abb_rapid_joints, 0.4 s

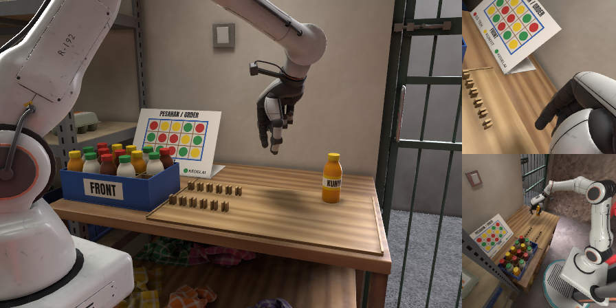R joints 28 26 86 21 71 -108, 662 -170 172, 0 1 -100, 75 66 1, 30, tips 21 31 177, 22 102 178, 9 62 105, -14 57 94, -30 56 84. Torso joints 466. Camera -200 -496 379, 86 45 -25, 46 -89 0
MoveAbsJ [28.3,26.5,86.2,21.4,71.2,-108.0], vmax, fine, tool0;
g_MoveTo 29.6;
Set_thumb [21.3,31.0,176.7];
Set_index [21.8,102.0,177.9];
Set_middle [8.9,61.7,105.0];
Set_ring [-13.7,56.9,93.8];
Set_little [-30.0,55.5,84.3];
Set_torso [465.6];

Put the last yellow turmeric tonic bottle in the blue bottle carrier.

MoveAbsJ [33.1,37.7,68.4,16.8,77.2,-106.2], vmax, fine, tool0;
Set_thumb [21.4,31.2,176.7];
Set_index [21.7,101.6,177.9];
Set_middle [8.8,61.9,105.3];
Set_ring [-13.8,57.0,93.9];
Set_little [-29.7,55.5,84.3];
